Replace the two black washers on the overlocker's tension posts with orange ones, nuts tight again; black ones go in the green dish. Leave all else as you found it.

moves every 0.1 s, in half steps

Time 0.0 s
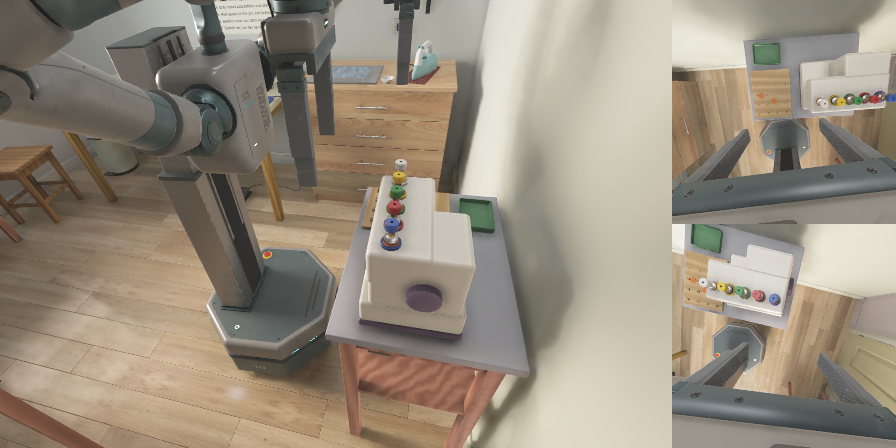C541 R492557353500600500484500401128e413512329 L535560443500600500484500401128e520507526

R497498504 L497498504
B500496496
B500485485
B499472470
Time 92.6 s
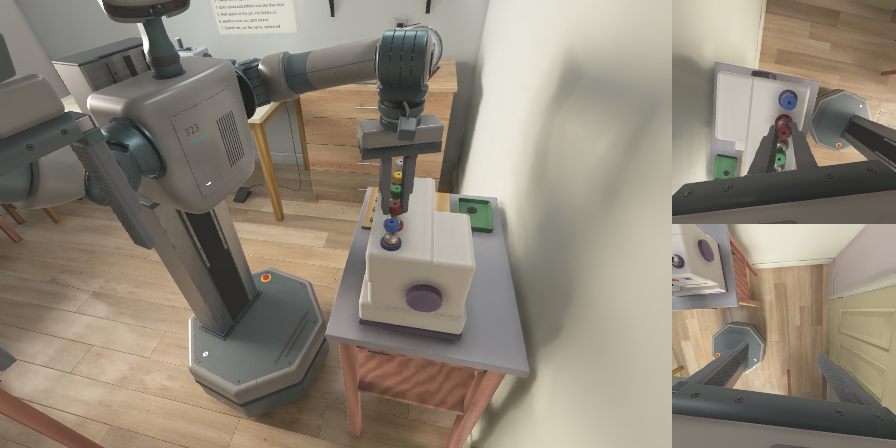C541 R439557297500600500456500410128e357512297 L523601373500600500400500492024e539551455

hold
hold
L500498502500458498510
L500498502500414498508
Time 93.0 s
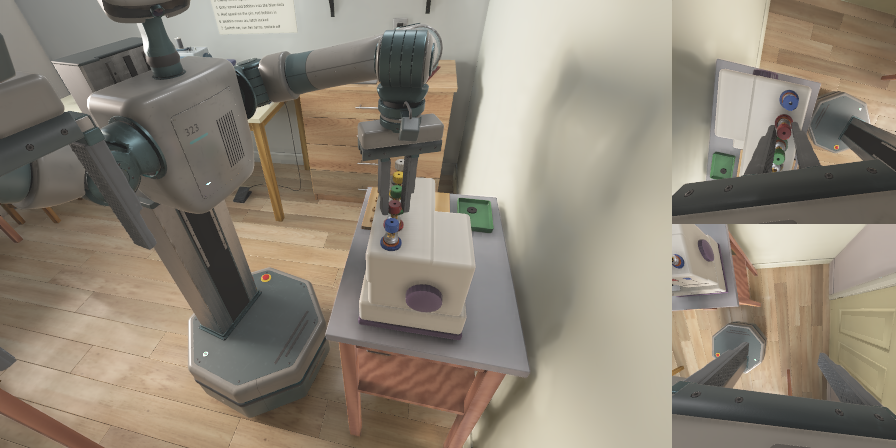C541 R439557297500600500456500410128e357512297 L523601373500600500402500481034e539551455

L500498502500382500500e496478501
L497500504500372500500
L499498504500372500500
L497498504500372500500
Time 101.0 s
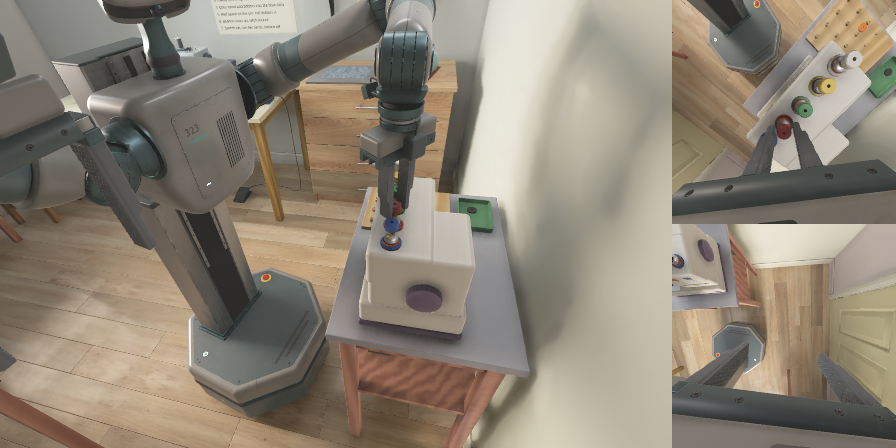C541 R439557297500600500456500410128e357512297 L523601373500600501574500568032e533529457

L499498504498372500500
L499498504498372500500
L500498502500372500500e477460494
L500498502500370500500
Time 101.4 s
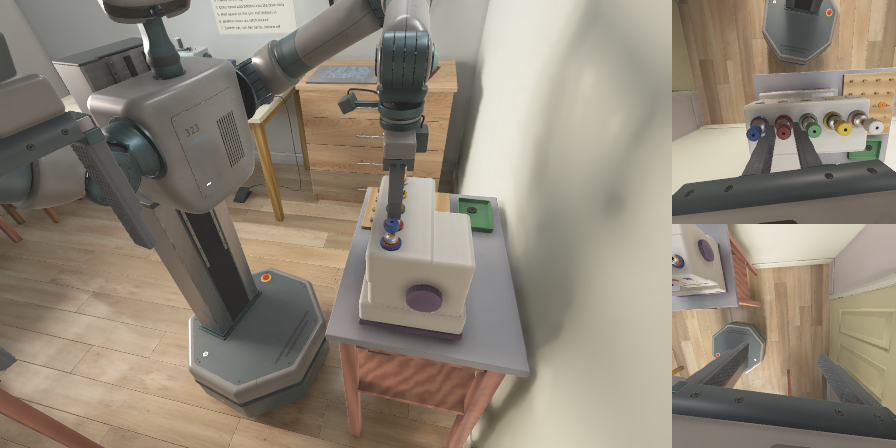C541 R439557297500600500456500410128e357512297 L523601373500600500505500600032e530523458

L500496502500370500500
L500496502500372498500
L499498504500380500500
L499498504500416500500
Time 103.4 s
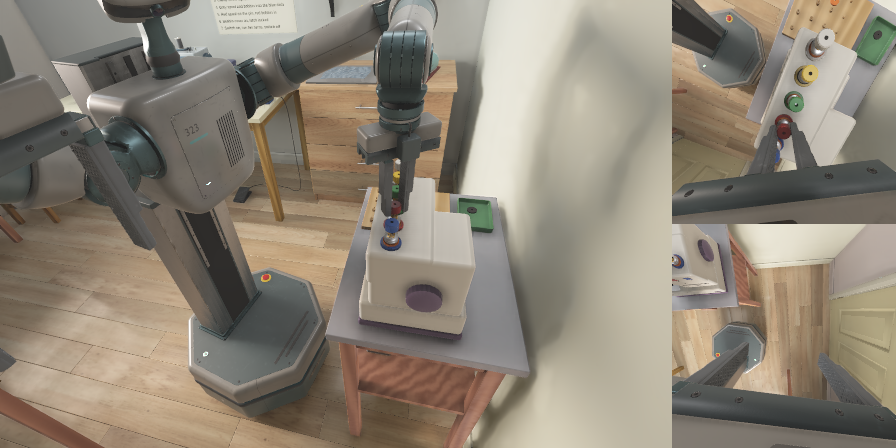C541 R439557296500600500456500410128e357512297 L523601373500600500598500521024e535532458

L499498504500638500500
L499498504500636500500
L499498504500636500500
L499498504500636500500e507530491
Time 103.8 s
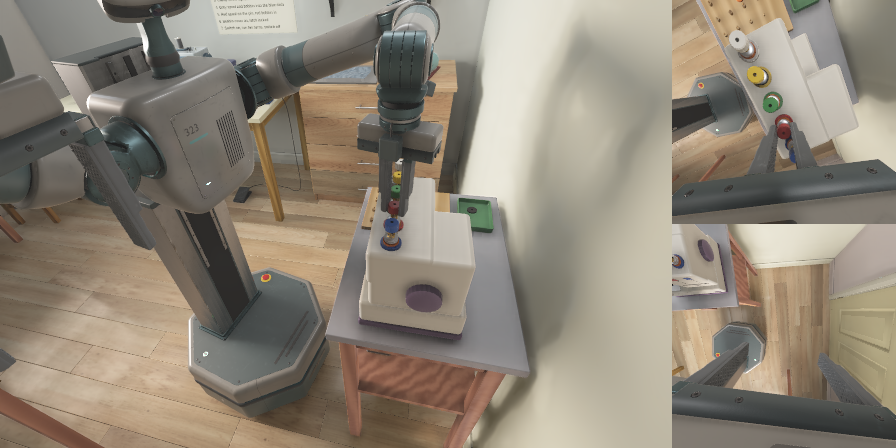C541 R439557296500600500456500410128e357512297 L523601373500600500581500442024e537539457

L499498504500636500500
L500498502500636500500
L500498502500636500500
L500498502500636500500
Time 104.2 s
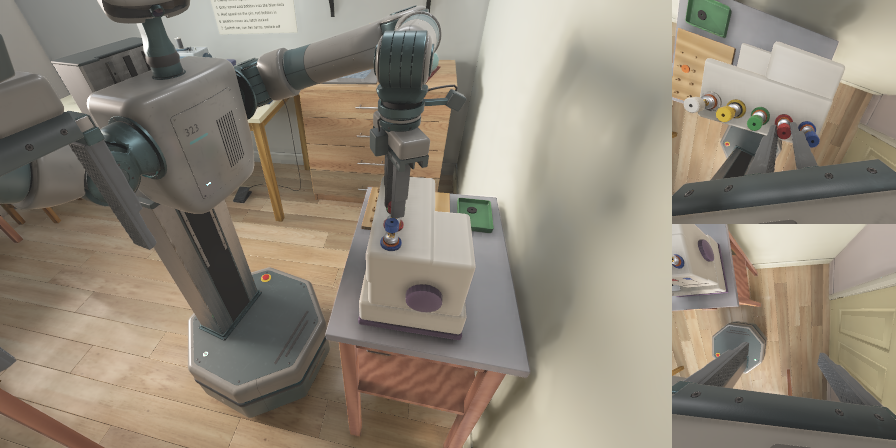C541 R439557297500600500456500410128e357512297 L523601373500600500512500401024e538544457

L500498502500636500500e503522490
L500498502500636500500
L500498502500638500500
L500498502500638500500
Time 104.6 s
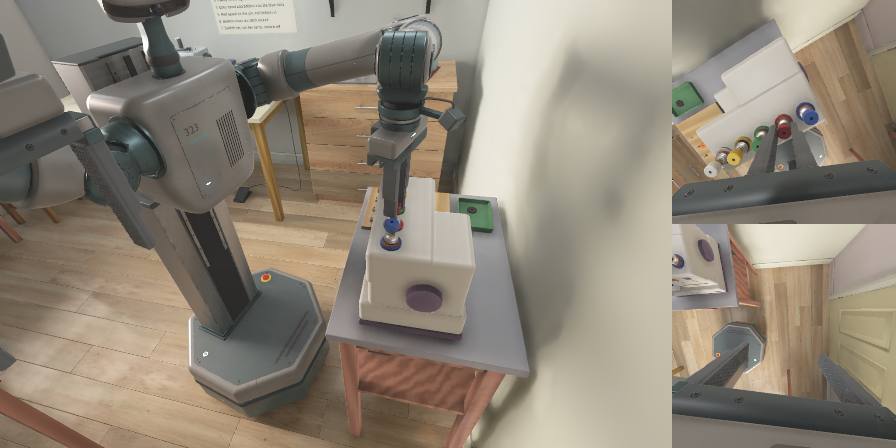C541 R439557297500600500456500410128e357512297 L523601373500600500435500424024e539548456

L500498502500638500500
L500498502500490500500
hold
hold
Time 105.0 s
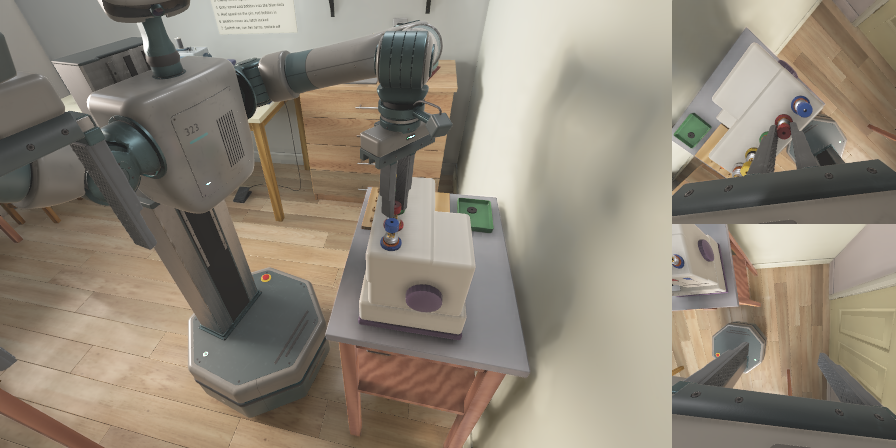C541 R439557297500600500456500410128e357512297 L523601373500600500424500435024e539550455

hold
hold
L500498502500496500510
L500498502500498500508
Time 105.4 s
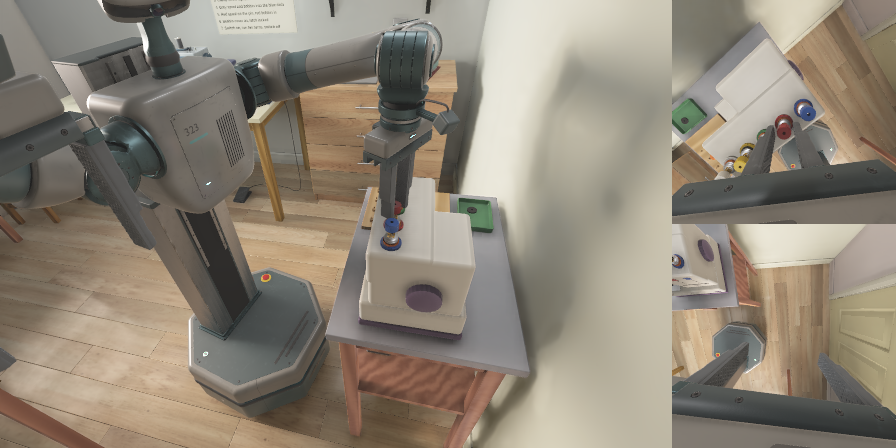C541 R439557297500600500456500410128e357512297 L523601373500600500430500428033e539549455

hold
L497494504
L497486504
L497474504
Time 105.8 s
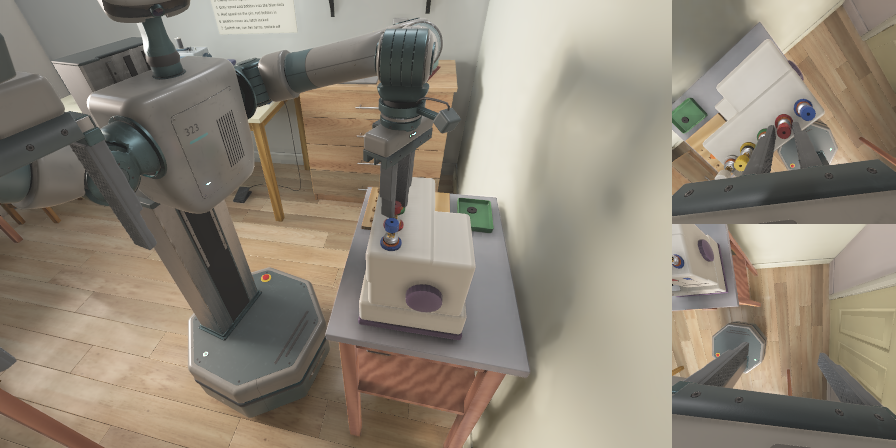C541 R439557297500600500456500410128e357512297 L523600373500600500431500428032e539549455

L499466504
L502460514500510500500e494466511
L505460531500522500500e496454528
L512462556500532500500e504460553
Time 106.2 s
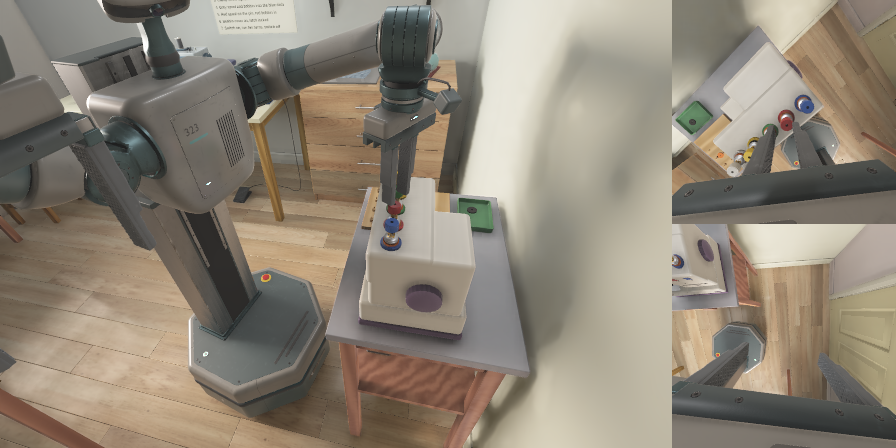C541 R439557296500600500456500410128e357512297 L523593376500600500425500434032e538543457

L516468581500536500500
L522480596500536500500
L525492603500536500500
L521506588500536500500
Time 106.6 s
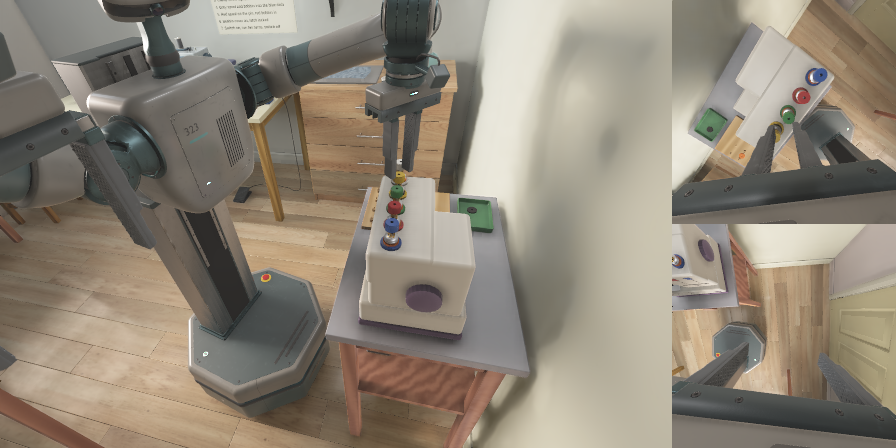C541 R439557297500600500456500410128e357512297 L527590392500600500412500452032e541541472

L514516567500536500500
L506516539500526500500
L503510521
hold
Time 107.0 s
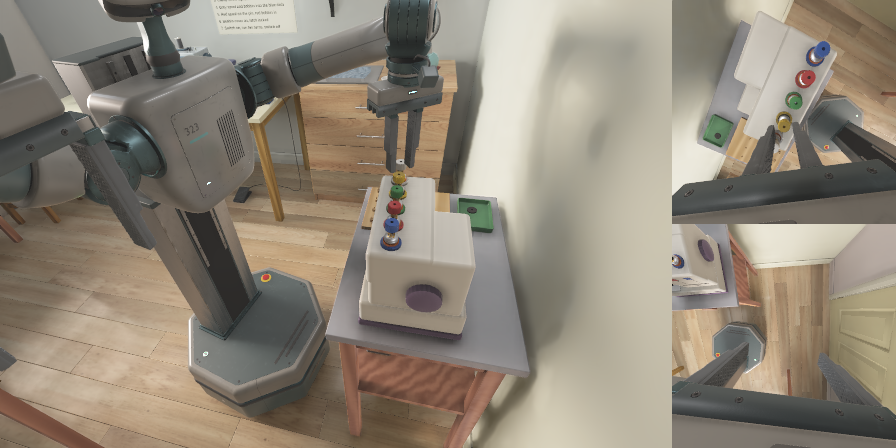C541 R439557297500600500456500410128e357512297 L529593398500600500407500465032e543545480

hold
hold
L498516502
L498532502
L498540502
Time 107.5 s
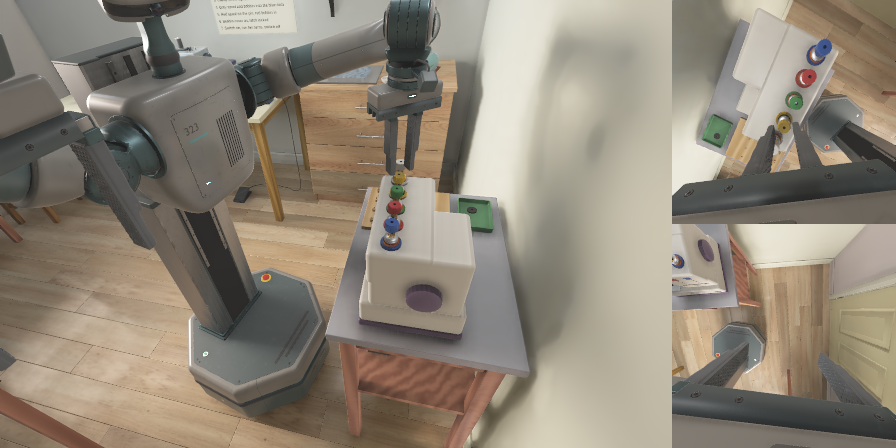C541 R439557297500600500456500410128e357512297 L529596398500600500407500464032e543547480

L499536504e504516503
L499526504500500500500
L499516504
L498508502
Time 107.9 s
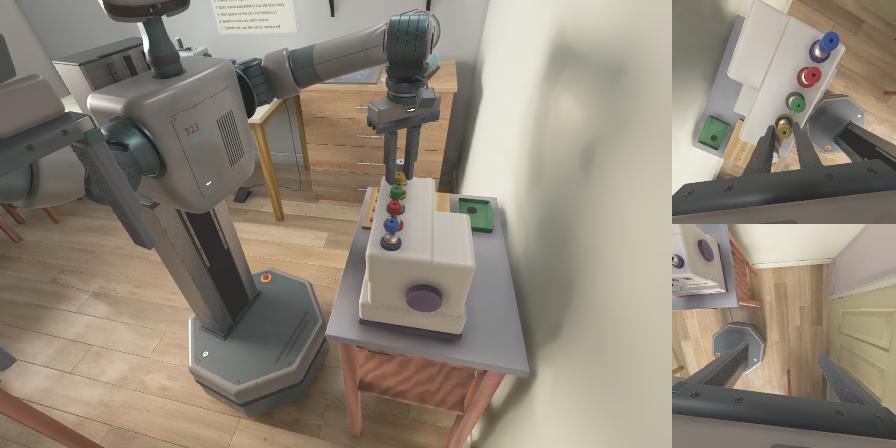C541 R439557297500600500456500410128e357512297 L529601399500600500406500465032e544549481

hold
hold
L499498504500500500487
hold
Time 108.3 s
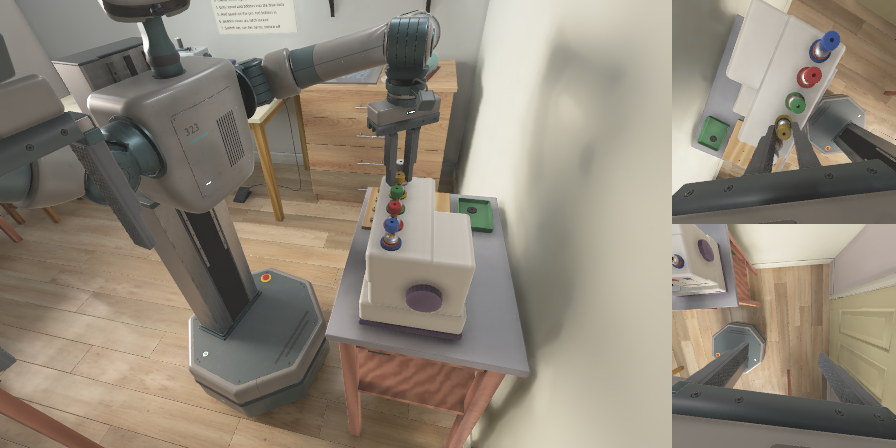C541 R439557297500600500456500410128e357512297 L529602398500600500406500465023e544549481

hold
hold
L499498504500492500500
L499498504500454500500
L499498504500410500500
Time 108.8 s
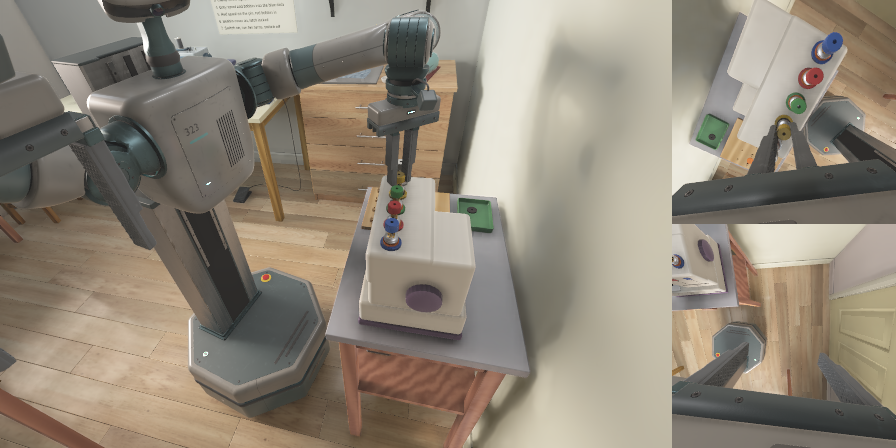C541 R439557297500600500456500410128e357512297 L529602398500600500408500462023e544549481

L499498504500378500500
L499498504500366500500e493472503
L499498504500364500500
L499498504500362500500
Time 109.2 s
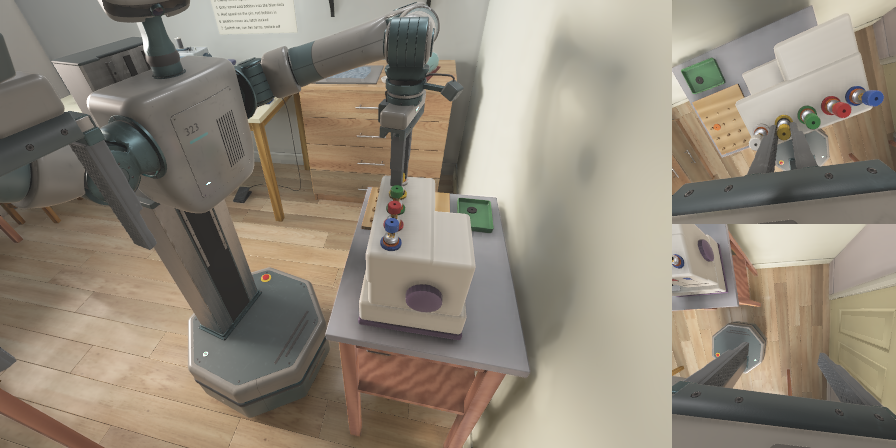C541 R439557297500600500456500410128e357512297 L529602398500600500464500407023e543545482

L500498502500362500500e491470503
L500498502500362500500
L500498502500362500500
L500498502500364500500e490468500
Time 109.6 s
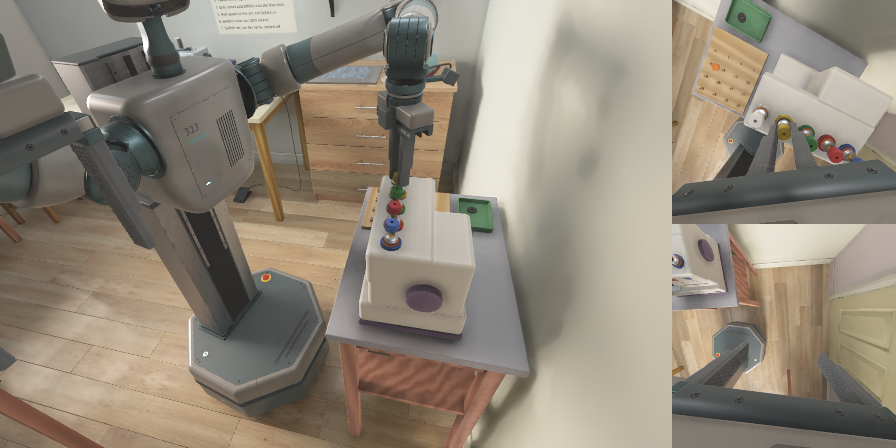C541 R439557297500600500456500410128e357512297 L529602399500600500546500411023e542540483

L500498502500364500500
L500498502500362500500
L500498502500362500500e486466500
L500498502500362500500
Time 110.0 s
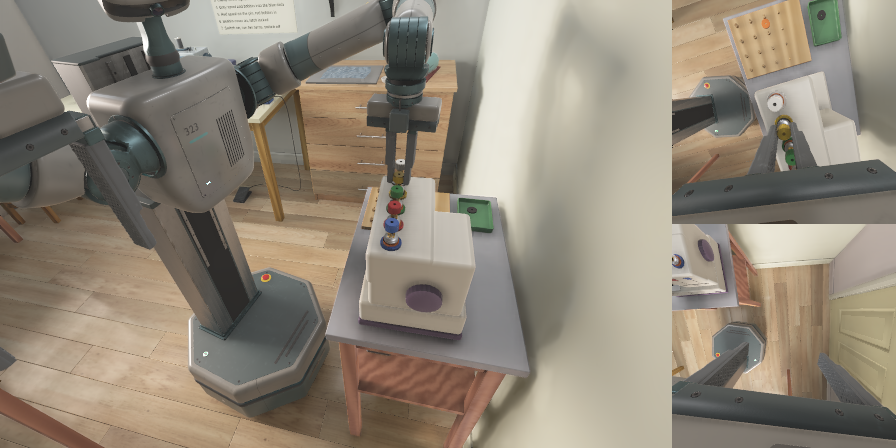C541 R439557297500600500456500410128e357512297 L529602399500600500597500474023e540534483

L500498502500364500500
L500498502500362500500
L500498502500362500500e483460495
L500498502500362500500
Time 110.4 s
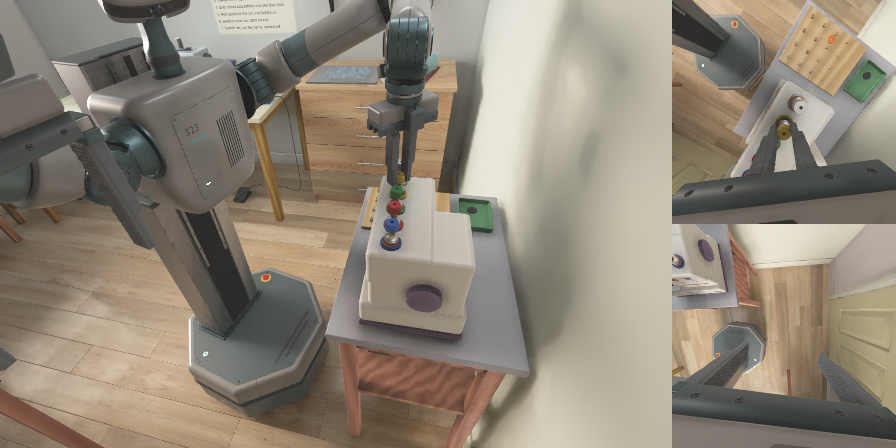C541 R439557297500600500456500410128e357512297 L529601399500600500584500554023e537528483

L500498502500364500500
L500498502500364500500
L500498502500362500500e477458492
L500498502500362500500
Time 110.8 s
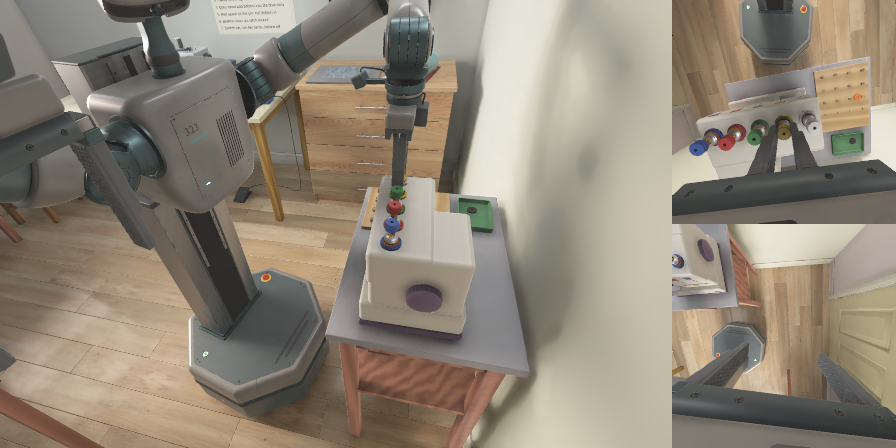C541 R439557297500600500456500410128e357512297 L529601399500600500517500599023e533520482

L500498502500362500500
L500498502500362500500
L500498502500364500500e466452485
L499498504500378498510
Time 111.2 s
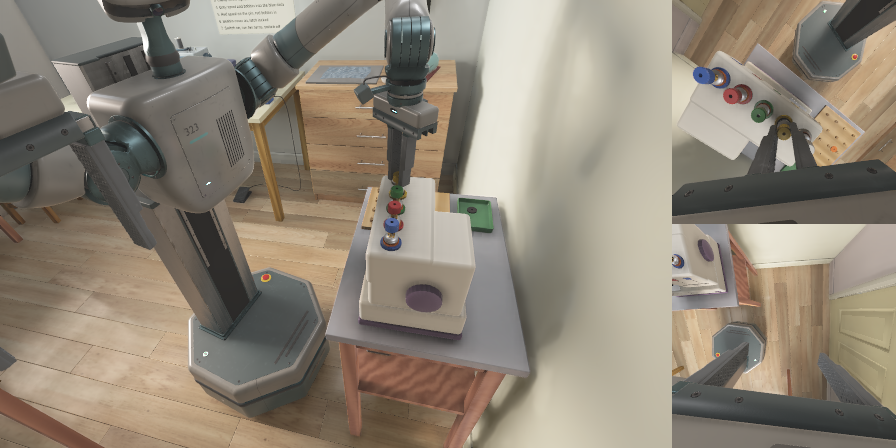C541 R439557297500600500456500410128e357512297 L529601398499600500438499579023e528512481

L499498504500452498509
L500498502500536500500
L501498504500598500500
L501498504500622500500
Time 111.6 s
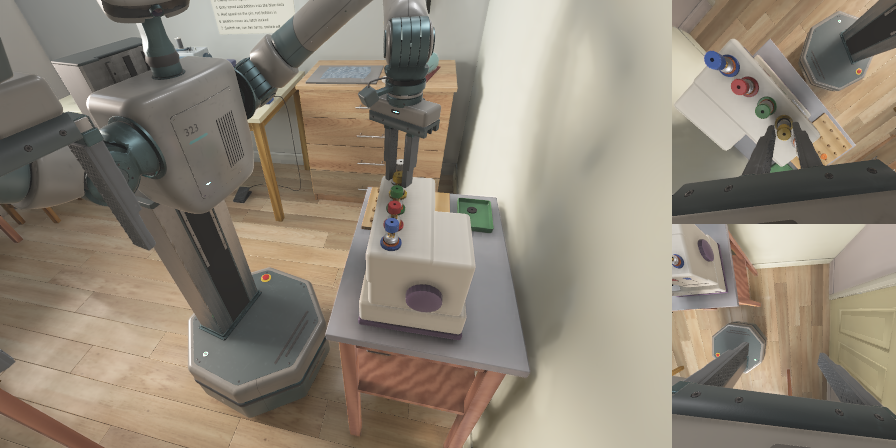C541 R439557296500600500456500410128e357512297 L529601398500600501438499579032e528512481

L499498504500628500500
L498498502500628500500
L498498502500628500500e526542504
L500498502500628500500
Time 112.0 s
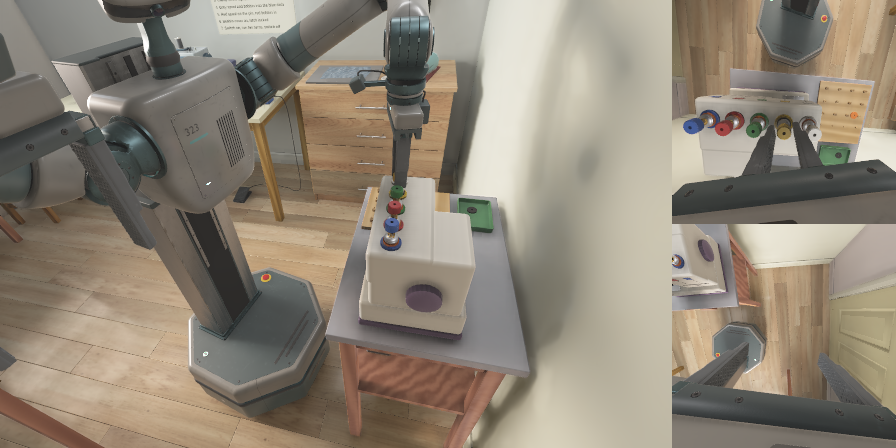C541 R439557297500600500456500410128e357512297 L529601398500600501511499599032e533520482

L500498502500628500500
L499500504500628500500e520540503
L499500504500628502500
L497498504500628502500
